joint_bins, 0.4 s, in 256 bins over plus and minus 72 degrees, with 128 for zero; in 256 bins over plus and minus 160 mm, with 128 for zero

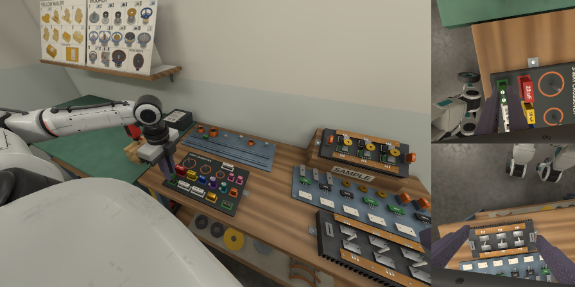R joints 125 47 -99 109 -62 98 -118, 392 -202 235, 0 0 -100, 0 100 0, 128. L joints 108 101 -109 134 87 -91 -40, 275 400 47, 0 0 -100, 96 28 0, 14. Torso joints 352. Base. Head 41 40. Camera 134 56 472, 58 50 -64, 66 -75 0

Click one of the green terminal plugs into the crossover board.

128 128 128 128 128 128 128 255 127 128 127 128 127 130 128 0 128 128 128 128 128 128
